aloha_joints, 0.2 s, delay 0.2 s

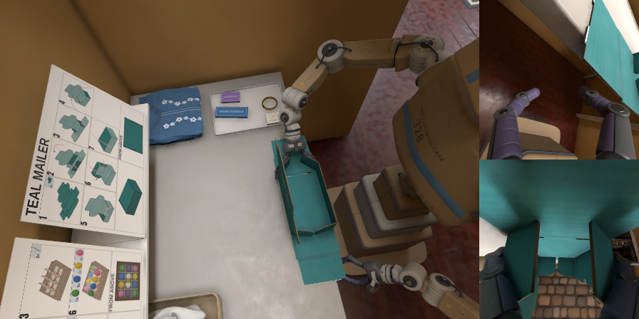R joints 70 35 -95 74 -38 28 -49, 438 -112 826, -1 77 -64, -100 -2 0, 126, tips 0 -86 138, 0 86 138. L joints 21 59 -88 114 30 -33 -165, 348 261 737, 70 -27 -66, 31 -72 62, 64, tips 0 40 146, 0 -40 147. Torso joints 491. Base. Camera 648 360 1942, 1 -46 -89, -99 14 -9
[0.361, 1.037, -1.540, 1.988, 0.523, -0.580, -2.872, 0.51, 0.000, 0.040, 0.146, 0.000, -0.040, 0.147, 1.229, 0.618, -1.649, 1.291, -0.661, 0.497, -0.857, 1.00, 0.000, -0.086, 0.138, 0.000, 0.086, 0.138, 0.491, 0.000, 0.000, 0.000]

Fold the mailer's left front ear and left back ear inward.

[0.400, 1.033, -1.522, 1.968, 0.452, -0.587, -2.821, 0.51, 0.000, 0.040, 0.146, 0.000, -0.040, 0.147, 1.226, 0.615, -1.653, 1.285, -0.661, 0.503, -0.863, 1.00, 0.000, -0.063, 0.148, 0.000, 0.056, 0.148, 0.491, 0.000, 0.000, 0.000]
